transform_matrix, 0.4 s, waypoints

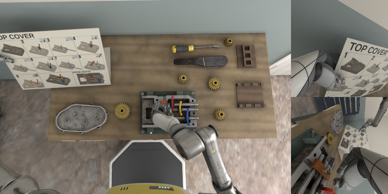R 403 -73 118, 71 -17 -68, 21 98 -3, 6, tips 16 35 134, 17 67 136, 6 47 80, -11 44 71. L 602 563 163, -28 -82 -50, -87 0 49, 0, tips 17 -44 134, 22 -57 134, 6 -56 134, -11 -55 132. Base. Camera 273 -6 1051, 18 1 -98, -1 -100 -1
right matrix: -0.668 0.207 0.715 0.403 0.121 0.978 -0.170 -0.073 -0.734 -0.027 -0.679 0.118; gripper: 0.006; thumb: 0.016 0.035 0.134; index: 0.017 0.067 0.136; middle: 0.006 0.047 0.080; ring: -0.011 0.044 0.071
left matrix: 0.400 -0.873 -0.280 0.602 -0.570 0.002 -0.821 0.563 0.718 0.488 -0.497 0.163; gripper: 0.000; thumb: 0.017 -0.044 0.134; index: 0.022 -0.057 0.134; middle: 0.006 -0.056 0.134; ring: -0.011 -0.055 0.132
base: 0.000 0.000 0.000

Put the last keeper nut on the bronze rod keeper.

right matrix: -0.668 0.207 0.715 0.406 0.121 0.978 -0.170 -0.088 -0.734 -0.027 -0.678 0.144; gripper: 0.007; thumb: 0.016 0.034 0.134; index: 0.016 0.067 0.136
left matrix: 0.405 -0.870 -0.281 0.602 -0.571 -0.001 -0.821 0.563 0.714 0.493 -0.498 0.163; thumb: 0.016 -0.082 0.114; index: 0.021 -0.039 0.126; middle: 0.006 -0.039 0.124; ring: -0.011 -0.048 0.128
